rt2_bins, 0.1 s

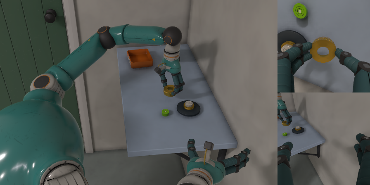R 497 -328 190, 75 61 -25, 65 -75 12, 126, tips 0 -75 146, 12 74 147, -12 74 147. L 591 130 68, 3 1 -100, -28 96 0, 45, tips 0 31 145, 12 -31 146, -12 -31 147. Base. Camera 86 -786 809, 30 75 -59, 93 -37 0

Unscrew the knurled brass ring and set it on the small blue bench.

0 128 128 128 128 128 128 0 128 128 128 128 128 128 128 128 128 122 140 124 128 128 128 193 128 128 128 128 128 128 128 128 128 128 128 128
